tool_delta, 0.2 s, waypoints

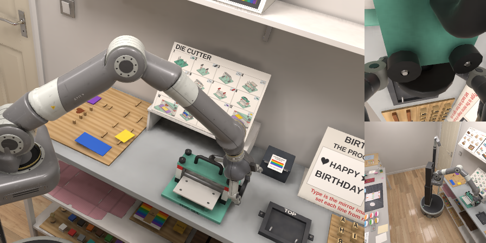R 354 912 843, 38 92 5, 43 -23 88, 77, tips 0 -53 176, 30 97 176, 0 48 178, -30 103 174. Camera 1011, 9 60 79, 99 -15 0

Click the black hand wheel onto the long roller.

R501500500500501500485t500522497i500500500m500468493r500505497
